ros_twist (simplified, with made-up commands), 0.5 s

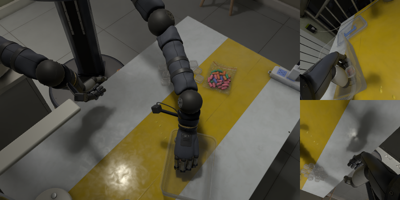R 470 190 144, -63 68 -38, 24 -29 -93, 34, tips 15 23 124, 21 72 125, 4 72 125, -12 72 122, -27 74 109. L 704 444 18, 1 5 -100, -98 17 0, 42, tips 14 -19 125, 21 -77 125, 4 -76 125, -12 -73 121, -27 -74 109. Camera 997 315 829, -55 4 -83, 6 100 1

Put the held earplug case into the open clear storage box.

right_twist: {linear: {x: 0.000, y: 0.000, z: 0.000}, angular: {x: 0.00, y: 0.00, z: 0.00}}
right_gripper: {position: 0.034}
right_thumb: {thumb_x: 0.000, thumb_y: 0.000, thumb_z: 0.000}
right_index: {index_x: 0.000, index_y: 0.000, index_z: 0.000}
right_middle: {middle_x: 0.000, middle_y: 0.000, middle_z: 0.000}
right_ring: {ring_x: 0.000, ring_y: 0.000, ring_z: 0.000}
right_little: {little_x: 0.000, little_y: 0.000, little_z: 0.000}
left_twist: {linear: {x: 0.001, y: 0.000, z: 0.121}, angular: {x: 0.00, y: 0.00, z: 0.00}}
left_gripper: {position: 0.043}
left_thumb: {thumb_x: 0.000, thumb_y: 0.002, thumb_z: 0.000}
left_index: {index_x: 0.000, index_y: 0.003, index_z: 0.000}
left_middle: {middle_x: 0.000, middle_y: 0.000, middle_z: 0.000}
left_ring: {ring_x: 0.000, ring_y: -0.007, ring_z: 0.000}
left_little: {little_x: 0.000, little_y: -0.009, little_z: 0.000}
